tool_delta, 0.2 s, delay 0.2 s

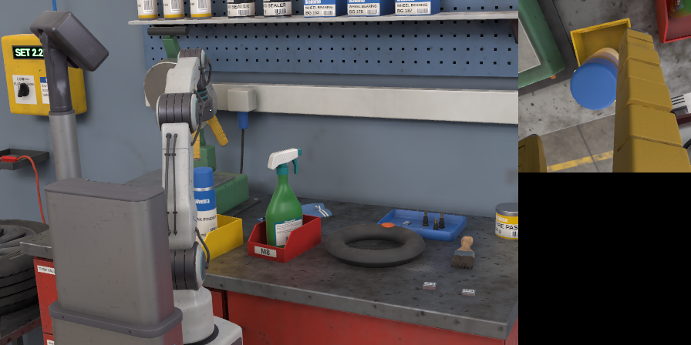R -176 447 1978, 1 99 15, 83 7 -55, 101. Camera 1630, -1 25 97, 100 5 0

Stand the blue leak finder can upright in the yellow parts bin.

R489507475500500500500
